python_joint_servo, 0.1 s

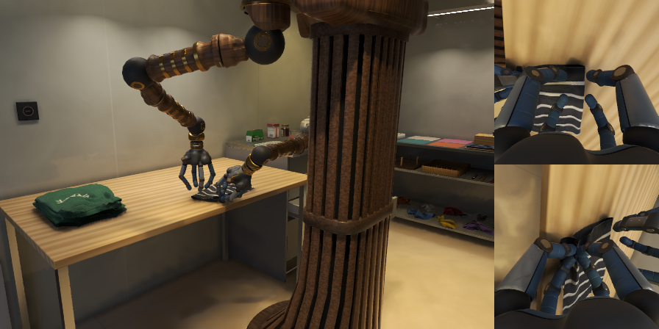R joints 41 38 -129 115 -13 -80 128, 465 90 823, 64 21 -74, 71 -55 45, 6, tips 0 -14 173, 10 1 170, 1 12 172, -13 -1 172. L joints 36 82 -124 105 71 -60 -37, 583 141 860, 0 0 -100, 40 91 0, 58, tips 0 39 179, 38 0 179, 0 -39 179, -39 0 179. Torso joints 469. Base. Camera -679 1101 1319, 68 -70 -22, -71 -70 0
right.servo_j([0.711, 0.660, -2.249, 2.005, -0.226, -1.395, 2.236])
right.gripper.move(0.006)
right.move_thumb(0.000, -0.014, 0.173)
right.move_index(0.010, 0.001, 0.170)
right.move_middle(0.001, 0.012, 0.172)
right.move_ring(-0.013, -0.001, 0.172)
left.servo_j([0.628, 1.430, -2.161, 1.828, 1.240, -1.053, -0.654])
left.gripper.move(0.058)
left.move_thumb(0.000, 0.039, 0.179)
left.move_index(0.038, 0.000, 0.179)
left.move_middle(0.000, -0.039, 0.179)
left.move_ring(-0.039, 0.000, 0.179)
torso.move(0.469)
base.move(0.000, 0.000, 0.000)

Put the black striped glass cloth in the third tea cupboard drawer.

right.gripper.move(0.000)
right.move_thumb(0.000, 0.006, 0.159)
right.move_index(-0.015, 0.000, 0.151)
right.move_middle(0.000, -0.017, 0.150)
right.move_ring(0.016, 0.000, 0.150)
left.servo_j([0.621, 1.407, -2.173, 1.811, 1.220, -1.045, -0.650])
left.gripper.move(0.056)
left.move_thumb(0.000, 0.037, 0.178)
left.move_index(0.036, 0.000, 0.178)
left.move_middle(0.000, -0.036, 0.178)
left.move_ring(-0.037, 0.000, 0.178)
